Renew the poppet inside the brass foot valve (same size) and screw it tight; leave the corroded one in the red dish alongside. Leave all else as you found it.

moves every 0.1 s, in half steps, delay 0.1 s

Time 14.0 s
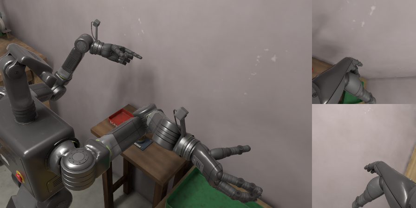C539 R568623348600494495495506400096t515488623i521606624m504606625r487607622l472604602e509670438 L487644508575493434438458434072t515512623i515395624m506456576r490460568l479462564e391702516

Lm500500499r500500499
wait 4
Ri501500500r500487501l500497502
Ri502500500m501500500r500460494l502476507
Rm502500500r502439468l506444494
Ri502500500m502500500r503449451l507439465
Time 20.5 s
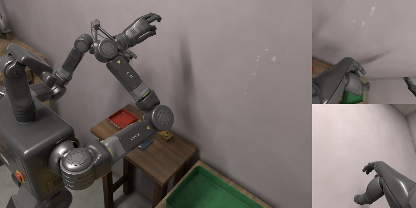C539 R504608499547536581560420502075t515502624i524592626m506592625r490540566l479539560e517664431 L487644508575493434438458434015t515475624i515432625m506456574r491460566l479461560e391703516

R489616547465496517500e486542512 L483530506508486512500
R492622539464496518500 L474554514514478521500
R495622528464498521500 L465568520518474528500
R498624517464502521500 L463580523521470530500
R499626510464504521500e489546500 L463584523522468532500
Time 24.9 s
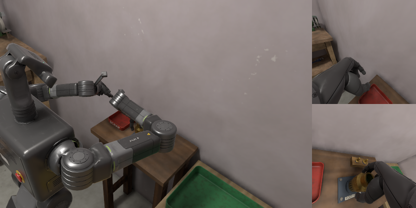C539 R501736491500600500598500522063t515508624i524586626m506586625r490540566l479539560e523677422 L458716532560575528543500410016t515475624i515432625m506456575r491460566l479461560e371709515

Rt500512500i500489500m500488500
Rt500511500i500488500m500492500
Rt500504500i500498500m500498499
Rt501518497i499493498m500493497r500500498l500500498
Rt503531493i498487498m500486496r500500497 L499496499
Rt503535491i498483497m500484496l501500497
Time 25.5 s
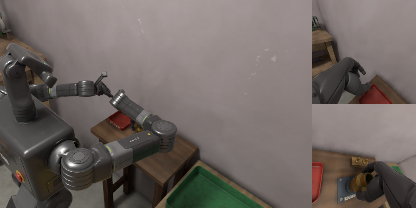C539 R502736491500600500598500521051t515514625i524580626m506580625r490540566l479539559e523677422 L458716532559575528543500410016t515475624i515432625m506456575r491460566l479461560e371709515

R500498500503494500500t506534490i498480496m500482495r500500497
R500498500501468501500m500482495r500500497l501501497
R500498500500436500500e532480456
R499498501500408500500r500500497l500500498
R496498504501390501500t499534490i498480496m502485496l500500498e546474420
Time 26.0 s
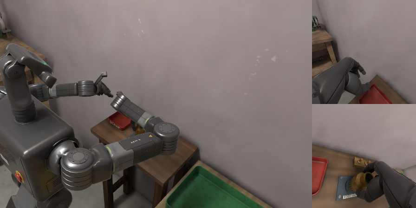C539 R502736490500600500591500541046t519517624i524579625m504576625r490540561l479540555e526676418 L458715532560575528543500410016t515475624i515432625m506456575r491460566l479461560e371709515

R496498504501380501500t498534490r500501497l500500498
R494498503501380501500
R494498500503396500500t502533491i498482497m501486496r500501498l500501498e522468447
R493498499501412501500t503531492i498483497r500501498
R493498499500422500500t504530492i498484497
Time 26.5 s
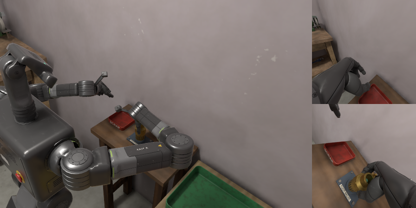C539 R502736491500600500519500598046t513516624i524578625m505577625r490541558l479540552e536670400 L458716532559575529543500410016t515475624i515432625m506456575r491460566l479461560e371709515

R494498500500426500500t505530493m501486497r499501499l500501499
R494498500501428501500t505529493r499501499
R493498499501432501500
R493498499500428500500e495552509
R493498499500418500500e485580525
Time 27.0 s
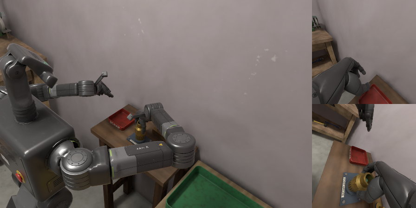C539 R502735491500600500457500590047t514516624i524578625m505577625r490542556l478542551e536668398 L458715532559575529543500410016t515475624i515432625m506456575r491460566l479461560e371709515

R491498498500410500500
R493498496500398500500i497485498m501488497r500501500
R493498496499390501500
R491498495499396501500
R491498495497412500500t503525495i498487498m501490497
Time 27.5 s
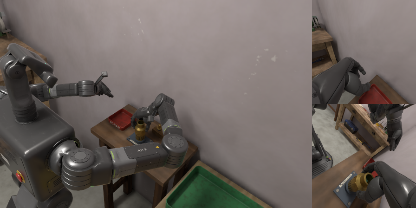C539 R502735491500600501405500533047t515515624i524578625m505576625r490543556l478542551e530680410 L458715532559575529543500410016t515475624i515432625m506456575r491460566l479461560e371709515

R493498493499442499500t501511499i500495499m500496499
R494498495497468500500t500501500i500501500m500501500
R495498493497486500500t499500500i500502500m500502500
Rt500500499i500503500m500503500
Rt500500499i500503500m500503500
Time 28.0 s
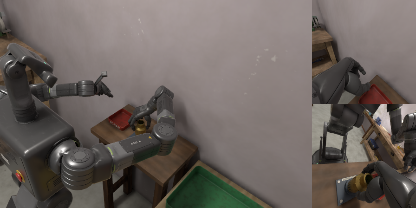C539 R501735491500600501401500488051t515512625i524578625m505577625r490543556l478542551e523681422 L458715532559575529543500410016t515475624i515432625m506456575r491460566l479461560e371709515

Rt500498500i500505500m500505500r500499500
Rt501495500i500507500m501507500r500500503l500499501
Ri500504500r500499504l501498505
Rt501498500m501503500r500499504l500498504 L500498497
R501498496t500501500r500498506l501498504
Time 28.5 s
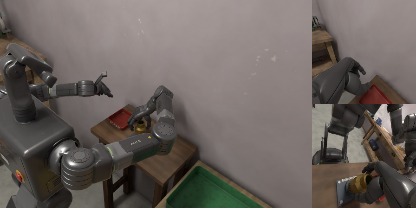C539 R501735491500600500401500487064t515507624i524586625m506585625r490543558l478541552e523681422 L458715532559575529543500410016t515475624i515432625m506456575r491460566l479461560e371709515

Rl501499505
R501498496t500502500r500501503l501500504
Rr500500503
Rr500500503
Rl500500501
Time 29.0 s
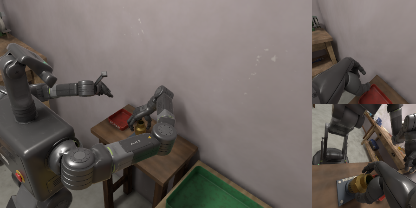C539 R501735491500600500401500487062t515508624i524586625m506585625r490541565l479539559e523681422 L458716532559575528543500410016t515475624i515432625m506456575r491460566l479461560e371709515

R500498497501512499500r500499503
R503500497501542499500e527500462
R503500497500574500500
R504498496501598501500
R503498497501608501500e547492408
R501496499501604501500r500500499e539472419
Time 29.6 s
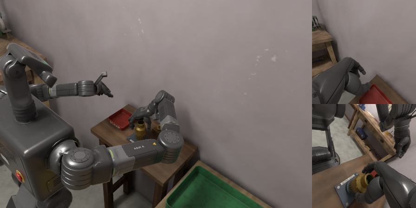C539 R502736491501600499405501530062t515508624i524586625m506585625r490540568l479539560e530681411 L458716532560575528543500410016t515475624i515432625m506456575r491460566l479461560e371709515

R499496499503596500500
R499496499503586500500e520458458
R499498499501578501500r500500499
R500496500501574501500e507454490
R499498499500574500500
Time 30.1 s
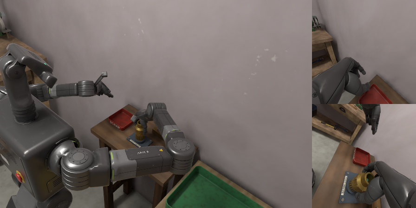C539 R502736490500600500456500590062t515508624i524586625m506585625r490540567l479539560e536673397 L458716532559575529543500410016t515475624i515432625m506456575r491460566l479461560e371709515

R497498500500576500500
R497498500500578500500
R500496500503584500500
R500498500501600499500
R500498500500614500500e470522571
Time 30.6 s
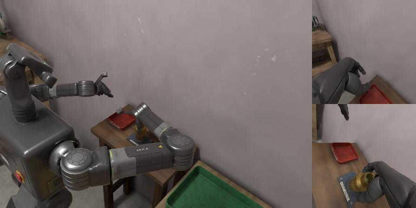C539 R502736490500600500520500598062t515508624i524586625m506585625r490540567l479539560e536671399 L458715532559575529543500410016t515475624i515432625m506456575r491460566l479461560e371709515

R500498500500618500500
R500498500500612500500e454518585
R499500499500596500500
R498498496499574499500t500506500i500496500m500496500
R498498496499544499500t500511500i500490500m500490500
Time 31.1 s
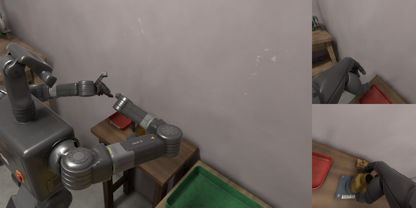C539 R502736491499600501591500541062t515508624i524586625m506585625r490540567l479539560e527676417 L458716532559575528543500410016t515475624i515432625m506456575r491460566l479461560e371709515

R498498496499508499500t500512500i500488500m500488500
R501498499500464500500t500501500i500501500m500501500e518486478
R501498499500428500500t501512499i499498500m500496499r500500498l500500498
R500498497500402500500t502526495i499492499m500490497r500500497l501500497
R500498497500388500500t502534491i499485497m500485495r500500497e548478413
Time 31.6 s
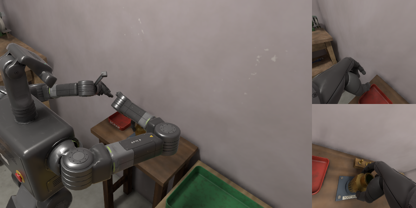C539 R502736491500600500589500546052t516513624i524580626m506580625r490540566l478539559e527676416 L458716532560575528543500410016t515475624i515432625m506456575r491460566l479461560e371709515

R501498499500380500500r500500497l501501497
R501498499500386500500t501534491i499482497m500481495r500500497e531472428
R499498499501402501500r500500497l501500498e519466453
R499498499501416501500r500500497l500500498
R497498497501422501500l500500498
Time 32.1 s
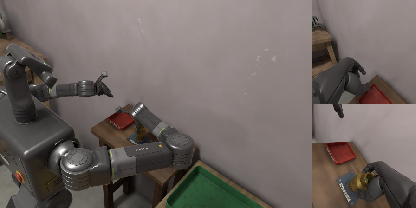C539 R502736491500600500515500599048t516516624i524578625m506580625r490540561l479540555e536669399 L458716532559575529543500410016t515475624i515432625m506456575r491460566l479461560e371709515

R498498496500426500500t502534490r500501497l500500498
R500498497500430500500
R499498499500430500500r500501498l500501498
R499498499500422500500e491564516
R497498497501414501500e483584528
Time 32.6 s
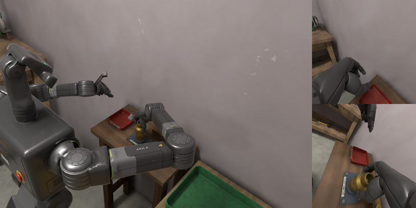C539 R502736491500600500453501588048t515516624i524578625m506580625r490541558l479540552e536669398 L458715532560575529543500410016t515475624i515432625m506456575r491460566l479461560e371709515

R498498496501406501500i498483497r500501499l500501499
R498498496501396499500
R497498497501390499500t502522495i499489498m500487497
R496496496500402500500t501505500i500497500m500497500
R497496494500424500500t500499500i500501500m500501500r500499501l500499501
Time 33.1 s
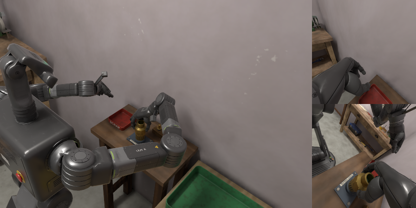C539 R502736491500600501403500525048t514516624i524578625m506580625r490541556l478542551e529682411 L458716532559575529543500410016t515475624i515432625m506456575r491460566l479461560e371709515

R498496496500454497500i500502500m500502500
R498498496500486497500t501500500i500503500m500503500
R500498497499530499500t500499500i500503500m500503500e516494474
R501500499500568500500t500494500i500506500m500506500r500500502l501500502
R503498497500598500500t501494500r500500504
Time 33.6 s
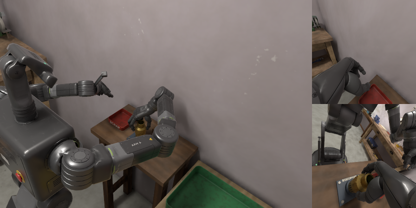C539 R501735491500600500400500497055t514511624i524581626m506583625r490540557l478541552e525681419 L458716532560575528543500410016t515475624i515432625m506456575r491460566l479461560e371709515

R501500496500608500500i500503500m500502500r500499504l501499505e547496408
R501496496501604501500t501500500m500499500r500500506l500499503e541474418
R501498496503596500500r499500506
R500498497503588500500t500502500r499501505l500500502
R499498499501580501500r499500504e513460474
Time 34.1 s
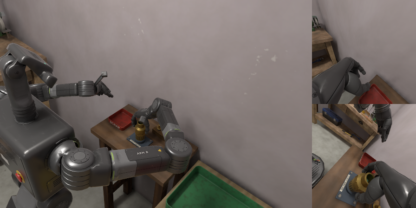C539 R502735491500600500431501573064t515507624i524586626m506586625r490540564l478540556e535678400 L458715532559575529543500410016t515475624i515432625m506456575r491460566l479461560e371709515

R497498500501574501500
R499496499500572500500r501500500l500500502e501468501
R499498499500574500500
R500496500500578500500r500500498
R499498499500584500500
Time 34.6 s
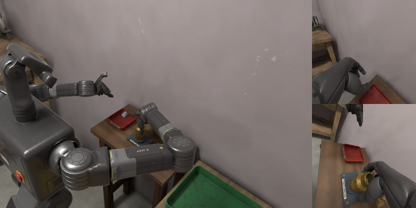C539 R502735490500600499491501600063t515508624i524586626m506586625r490540567l478540559e537670397 L458715532560575529543500410016t515475624i515432625m506456575r491460566l479461560e371709515

R500496500501598499500
R500498500501612499500e472520569
R500498500501620499500
R500496500501614499500e454516588
R499498499500598500500
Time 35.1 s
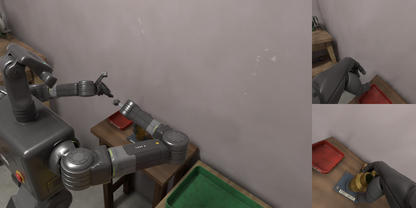C539 R502735491500600500570500572063t515508624i524586626m506586625r490540566l478540559e532675409 L458716532559575529543500410016t515475624i515432625m506456575r491460566l479461560e371709515

R500498497500576500500t500504500i500497500m500496500
R498498496497546500500t500510500i500491500m500490500
R498498496497522500500t500512500i500488500m500488500
R500498497t500502500i500496500m500496500
R500498497500502500500t501510499i499498500m500498499r500500499l501500499
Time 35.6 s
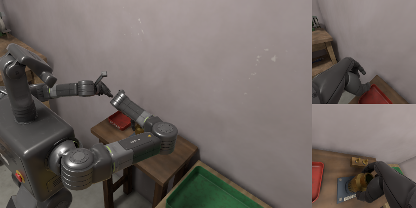C539 R502735491500600500597500523050t515513625i524579626m506578626r490540566l478540559e524679421 L458716532560575528543500410016t515475624i515432625m506456575r491460566l479461560e371709515

Rt502524496i499493499m500492497r500500497l501500498
Rt503535491i499487497m499486495l501500497
Ri499486497r500500497
R503498497500478500500t503535490i498481496m499482495r500500497l501500498
R503498497500446500500r500500497l501500498e530484459
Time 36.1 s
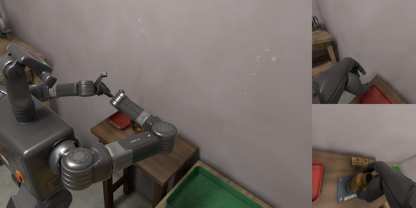C539 R502735491500600500598500522047t515516624i524579625m506578625r490540563l479540557e524679421 L458716532560575528543500410016t515475624i515432625m506456575r491460566l479461560e371709515

R503498497500414500500r500500497l500500498
R501498499500394500500r500500497l500500498e547474423
R500498497503382500500
R500498497501382501500i499481497m500485496r500501497l500501498e536476419
R498498496501392501500e526470437
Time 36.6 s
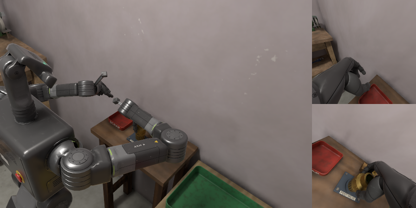C539 R502735491500600500559500581047t516515624i523579625m506576625r490540559l479540554e533674406 L458716532559575528543500410016t515475624i515432625m506456575r491460566l479461560e371710515

R497498497500406500500t500534491l500501498
R497498497501416501500e508470480
R497498497501422501500t500532491r500501499l500501499
R498498496501428501500
R498498496500430500500
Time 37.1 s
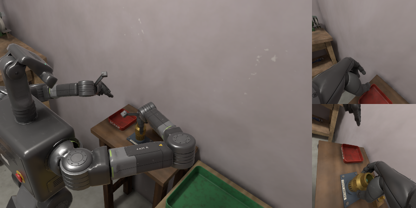C539 R502735491500600500482500598047t515516624i524580626m506577625r490541557l478541551e537667397 L458716532559575528543500410016t515475624i515432625m506456575r491460566l479461560e371710515

R499498499500426500500t502531492i498482497r500502499e493550513
R497498497500418500500e487580518
R498498496501410501500m500485496
R498498496501400501500
R498498496500390500500t502528493i499484497m500486496
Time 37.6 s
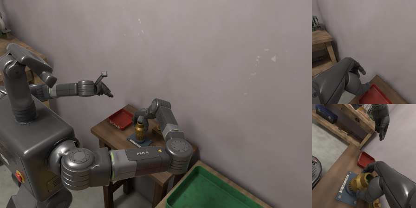C539 R502735491500600500425500566048t515516624i524580626m506578625r490543556l478542551e534679401 L458715532559575529543500410016t515475624i515432625m506456575r491460566l479461560e371709515

R497498494500396500500t501513498i499493499m500494498
R497498494500412500500t501500500i500501500m499500500
R497498494499440499500t500499500m500501500
R500498494500466497500t500499500i500502500m500502500
R501498496500508497500i500503500m501503500
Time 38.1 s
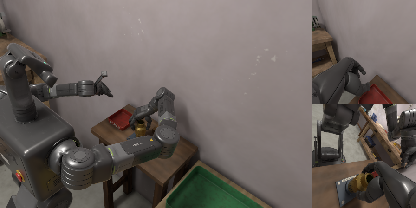C539 R502735491499600500400499493051t515513624i524581625m505578625r490543556l478542551e524682420 L458716532559575528543500410016t515475624i515432625m506456575r491460566l479461560e371709515

R500498497500550500500t499498500i500505500m500504500e529500456
R501500499500586500500t500493500i500507500m500507500r500498504l501498502
R501498499500606500500i500504500m500505500l501497503
R501496499501608501500t501497500i500500499r500498507l500499504e543488412
R500498497503602500500t500501500i500498500m501500500l500499503e535468426
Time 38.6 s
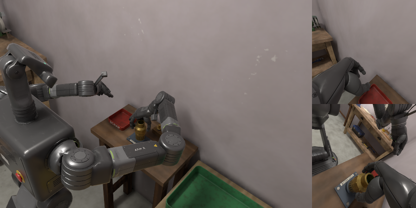C539 R502735491501600499407501537064t515507624i524587625m505585625r490541559l479540553e531682409 L458716532560575528543500410016t515475624i515432625m506456575r491460566l479461560e371709515

R500498497501594499500
R499498499501584501500r500500503l500500502
R499496499501578501500r500500503e511460480
R499496499501574501500l501500502
R499496499500574500500l501500502
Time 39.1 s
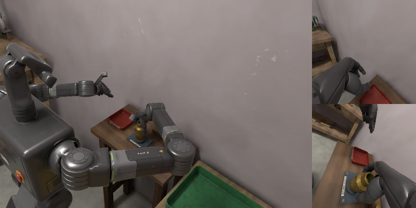C539 R502735491500600500462501592063t515508624i524586625m506585625r490541565l478539557e537673396 L458716532559575529543500410016t515475624i515432625m506456575r491460566l479461560e371709515

R499500499500578500500
R499496501501580499500l500500502
R499496501503592500500e486514539
R500498500501606501500
R500498500500616500500e465518579
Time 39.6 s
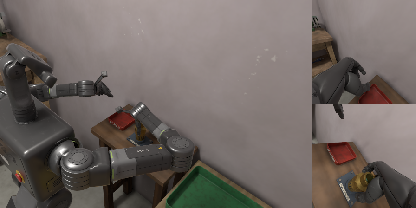C539 R502735490500600500529500596063t515508624i524586625m506585625r490541566l479539559e535673400 L458715532559575529543500410016t515475624i515432625m506456575r491460566l479461560e371709515

R499498499500620500500
R499498499499604499500e454518582
R500498497499586499500t500501500i500499500m500498500
R500498497499558499500t500507500i500493500m500493500
R498498496500528500500t500512500i500488500m500488500
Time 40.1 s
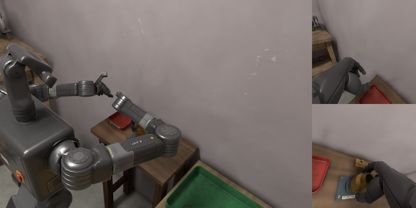C539 R502735491500600501594500535062t515508624i524585625m506585625r490541566l479539560e526678418 L458716532559575528543500410016t515475624i515432625m506456575r491460566l479461560e371710515

R501498496500486500500t500511500i500488500m500489500
R503498497500446500500t501505500i499500500m500500499l500500499e528484461
R501498499500412500500t501519497i499496499m500495497r500500497l500500498
R500498497500394500500t502532493i499490498m499489496l501500497e546476420
R500498497500384500500t501534492i499486498m499487497r500500497
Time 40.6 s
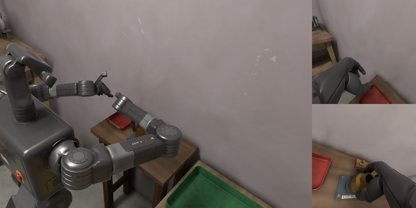C539 R502735491500600500585500553051t516512625i523579626m506578625r490541565l479539559e529677414 L458715532560575528543500410016t515475624i515432625m506456575r491460566l479461560e371709515

R501498499500382500500t501536491i499482497m500482496r500500497l501501497e536474419
R500498500500392500500i499481496m500482495e525468441
R499498499501406501500r500500497l500500498
R499498499501418501500t501535490r500500497l500500498e508472480
R500498497501424501500
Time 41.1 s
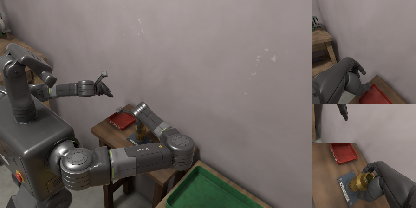C539 R502735491500600499507501600049t515514625i524578625m506578625r490541561l479540555e536670398 L458715532559575529543500410016t515475624i515432625m506456575r491460566l479461560e371709515

R500498497500428500500r499501497l500501498
R499498499500430500500
R499498499500426500500e493552510
R497498497501418501500r500501499l500501499e485580522
R497498497501410501500
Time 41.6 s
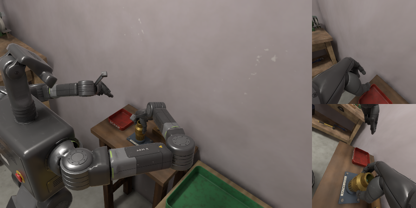C539 R502735491501600500446501584048t515514624i524578625m506578625r490541557l479541552e536672398 L458715532559575529543500410016t515475624i515432625m506456575r491460566l479461560e371709515

R498498496500398500500
R498498496501390499500t503535491i498483497r500501499l500500499
R496496496500398500500
R497496494500414500500t502530493i498485497m500485496
R497496494500444500500t501513498i500494499m500494499
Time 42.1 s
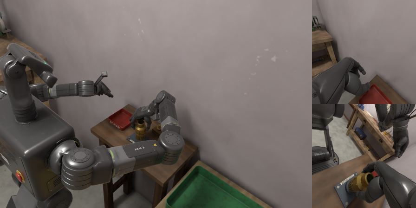C539 R502735491500600500401500515048t514514624i524578625m506578625r490542556l478542551e528682414 L458716532559575529543500410016t515475624i515432625m506456575r491460566l479461560e371709515

R497496494501468499500t500501500i501501500m500501500r500499501l500500501
Rt501500500i501502500m500502500
R498498496500496497500t501500500i500503500m500503500
Rt501500500i500503500m500503500
Rt500498500i500505500m500505500
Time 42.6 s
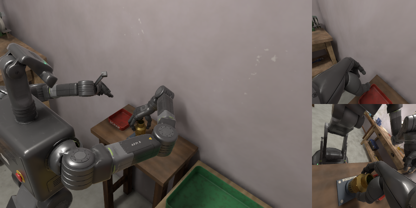C539 R501735490499600501401499487054t514510624i524579625m506580625r490542557l478541552e523681421 L458715532560575529543500410016t515475624i515432625m506456575r491460566l479461560e371709515

Rt501495500i500506500m500506500r500500503l501499503
Rt501496500i500504500m500503500r500499504
R503498497500512500500t501499500m500501500l501498505
R503500497500542500500t501502500r500499506l500500503
R503500497500574500500r500499505l500500503e541504435
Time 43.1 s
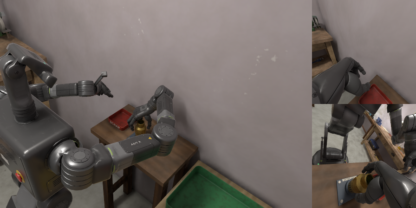C539 R501735491500600500401500489064t514506624i524585625m506585625r490541560l478540555e523681421 L458716532559575528543500410016t515475624i515432625m506456575r491460566l479461560e371709515

R501500496500600500500i499500500r500500505l500500502
R500496497501610501500r500500504
R500496497501606501500e539476419
R499496499501598501500l501500501
R499496499503588500500
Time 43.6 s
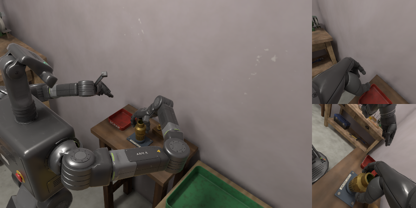C539 R502735491500600499422501563062t515508624i523585625m506585625r490540567l478540558e534680402 L458715532559575528543500410016t515475624i515432625m506456575r491460566l479461560e371709515

R497498500503580500500r500500499e513458474
R499496499501574501500l500499501
R499496499501572501500
R499498499500576500500r500500499
R499498499500578500500e494506519
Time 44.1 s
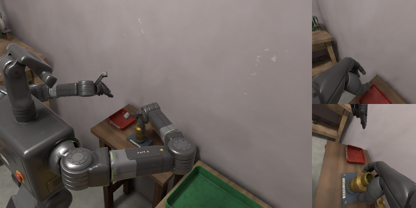C539 R502735490500600500481500598062t515508624i523585625m506585625r490540567l479539560e537672396 L458716532559575529543500410016t515475624i515432625m506456575r491460566l479461560e371709515

R500498500500586500500
R500498500500600500500e481518550
R499498501500612500500
R500498500501618499500e459520585
R499496499501612499500
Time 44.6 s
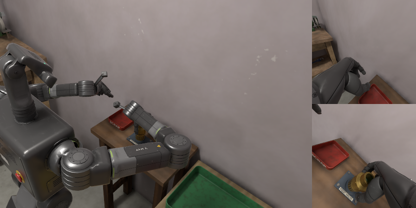C539 R502735490499600500557501582062t515508624i523585625m506585625r490540566l479539560e533675405 L458715532559575529543500410016t515475624i515432625m506456575r491460566l479461560e371709515

R500496497500596500500e455512575
R498498496497570500500t500505500i500494500m500495500
R500498497499542499500t500511500i500489500m500490500
R500500497499504499500t500512500i500488500m500488500
R501498499500460500500t500502500i500501500m500501500
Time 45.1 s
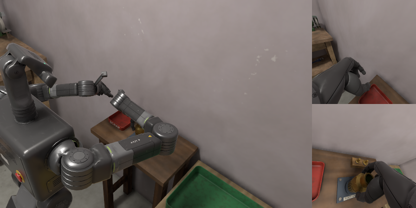C539 R502735491500600500597500524054t515511624i523580625m506580625r490540566l479539560e524679421 L458716532559575528543500410016t515475624i515432625m506456575r491460566l479461560e371709515

R501498499500424500500t502514499i500496500m500498499r500500498l500501498
R500498497500398500500t503527495i499490498m500492497r500500497l501500497e548480422
R499498499500386500500t503534492i499484497m500486496r500500497l501500497
R499498499500382500500t503531492r500500497l501501497e541476415
R499498499501388501500t503534490i498479496m500483496r500500497l501500497
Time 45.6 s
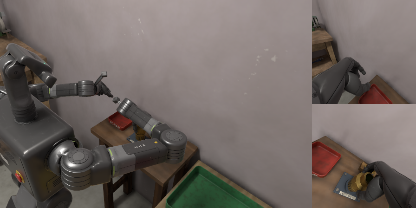C539 R502735490500600500563500577047t515516624i524579625m505577625r490540564l479539557e532676407 L458715532560575528543500410016t515475624i515432625m506456575r491460566l479461560e371709515

R499498499501402501500r500500497l500500498e519464453
R496498499501414501500r500500497l500500498
R496498499500422500500r500500497l500500498
R497498497500426500500
R497498497500426500500t503533491r500501498l500501498
